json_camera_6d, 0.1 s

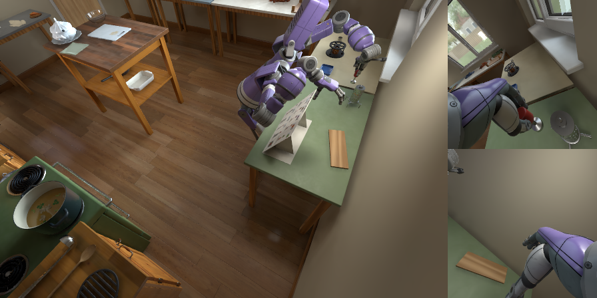R 515 -251 1036, 24 62 75, 89 17 -43, 96, tips 15 -12 123, 21 106 124, 4 106 125, -13 107 122. L 884 -507 1375, 8 58 81, -30 79 -54, 21, tips 16 -27 124, 23 -63 125, 7 -64 125, -10 -42 56. Base. Camera 1119, -8 -58 -81
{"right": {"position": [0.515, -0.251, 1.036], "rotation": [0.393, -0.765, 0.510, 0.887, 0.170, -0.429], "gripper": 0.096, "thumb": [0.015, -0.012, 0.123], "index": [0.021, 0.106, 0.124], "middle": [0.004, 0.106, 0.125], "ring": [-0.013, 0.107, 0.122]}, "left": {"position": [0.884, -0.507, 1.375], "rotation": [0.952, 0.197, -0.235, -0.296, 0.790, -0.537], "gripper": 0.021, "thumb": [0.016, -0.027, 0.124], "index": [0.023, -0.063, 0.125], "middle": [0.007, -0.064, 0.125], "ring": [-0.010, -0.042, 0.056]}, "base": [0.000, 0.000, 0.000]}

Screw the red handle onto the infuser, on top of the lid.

{"right": {"position": [0.515, -0.251, 1.036], "rotation": [0.392, -0.766, 0.509, 0.887, 0.169, -0.429], "gripper": 0.096, "thumb": [0.015, -0.012, 0.123], "index": [0.021, 0.106, 0.124], "middle": [0.004, 0.106, 0.125], "ring": [-0.013, 0.107, 0.122]}, "left": {"position": [0.892, -0.503, 1.356], "rotation": [0.961, 0.165, -0.222, -0.262, 0.799, -0.541], "gripper": 0.007, "thumb": [0.018, -0.055, 0.114], "index": [0.021, -0.050, 0.120], "middle": [0.006, -0.049, 0.118], "ring": [-0.010, -0.042, 0.056]}, "base": [0.000, 0.000, 0.000]}
